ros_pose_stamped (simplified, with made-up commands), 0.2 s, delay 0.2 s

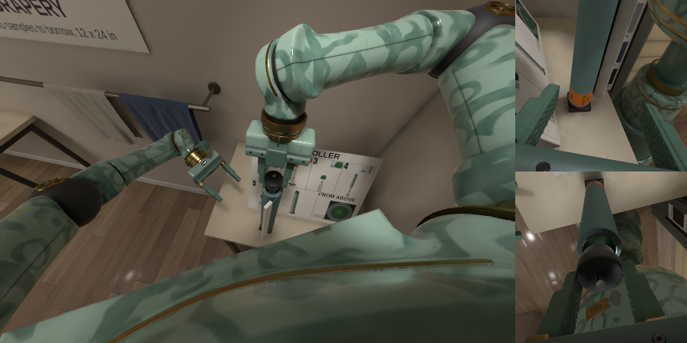R 255 -108 383, -17 9 -98, -50 -87 0, 40. L 358 -5 206, -73 -53 -43, -59 80 1, 78. Base. Head -17 57. Camera 87 -21 702, 52 -16 -84, -29 -96 0
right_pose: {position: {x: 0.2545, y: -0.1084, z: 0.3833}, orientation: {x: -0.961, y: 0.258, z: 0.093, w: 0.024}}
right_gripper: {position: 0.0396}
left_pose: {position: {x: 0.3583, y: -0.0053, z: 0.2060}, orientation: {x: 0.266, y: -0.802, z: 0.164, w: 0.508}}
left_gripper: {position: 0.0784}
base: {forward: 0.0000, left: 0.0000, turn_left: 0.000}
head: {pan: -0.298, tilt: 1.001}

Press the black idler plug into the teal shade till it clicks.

right_pose: {position: {x: 0.2537, y: -0.1084, z: 0.3607}, orientation: {x: -0.962, y: 0.256, z: 0.093, w: 0.025}}
right_gripper: {position: 0.0297}
left_pose: {position: {x: 0.3584, y: -0.0052, z: 0.2059}, orientation: {x: 0.266, y: -0.802, z: 0.164, w: 0.508}}
head: {pan: -0.299, tilt: 0.999}
